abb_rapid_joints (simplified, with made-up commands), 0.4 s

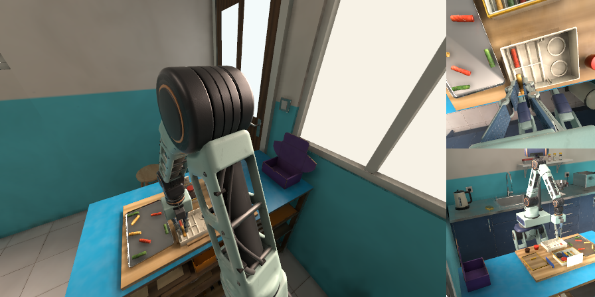R joints -9 17 1 128 0 35 10, 391 60 88, 0 0 -100, 0 -100 0, 13. Torso joints 346. Base. Camera -2 90 687, 75 -42 -51, -49 -87 0
MoveAbsJ [-8.6,17.1,0.7,128.0,0.0,35.0,9.6], v10, fine, tool0;
g_MoveTo 12.7;
Set_torso [346.4];
Set_base [0.0,0.0,0.0];

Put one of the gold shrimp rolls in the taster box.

MoveAbsJ [-8.5,17.3,0.6,128.4,0.2,34.5,9.9], v10, fine, tool0;
g_MoveTo 12.5;
Set_base [0.0,0.1,0.0];
